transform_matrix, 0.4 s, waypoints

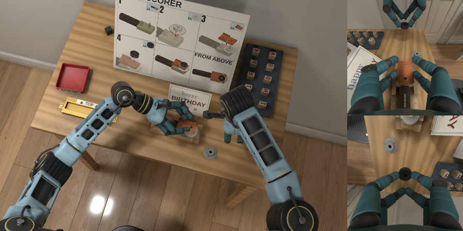R 566 -148 919, 3 -14 -99, 98 21 0, 21, tips 18 -18 131, 19 19 131, -19 6 127, -19 -6 127. L 549 7 884, 8 -86 -50, -100 -9 0, 27, tips 19 22 131, 19 -21 131, -19 -24 131, -19 24 131. Base. Camera 177 -91 1964, 33 12 -94, 35 -94 0
right matrix: -0.204 0.979 0.030 0.566 0.969 0.206 -0.137 -0.148 -0.140 0.001 -0.990 0.919; gripper: 0.021; thumb: 0.018 -0.018 0.131; index: 0.019 0.019 0.131; middle: -0.019 0.006 0.127; ring: -0.019 -0.006 0.127
left matrix: 0.039 -0.996 0.077 0.549 -0.498 -0.086 -0.863 0.007 0.866 -0.005 -0.499 0.884; gripper: 0.027; thumb: 0.019 0.022 0.131; index: 0.019 -0.021 0.131; middle: -0.019 -0.024 0.131; ring: -0.019 0.024 0.131
base: 0.000 0.000 0.000

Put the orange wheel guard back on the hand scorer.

right gripper: 0.007; thumb: 0.018 -0.005 0.127; index: 0.019 -0.003 0.122; middle: -0.019 -0.001 0.124; ring: -0.019 0.001 0.123
left matrix: 0.039 -0.996 0.077 0.550 -0.498 -0.086 -0.863 0.007 0.866 -0.005 -0.499 0.878; index: 0.019 -0.022 0.131; middle: -0.019 -0.001 0.123; ring: -0.019 0.000 0.123
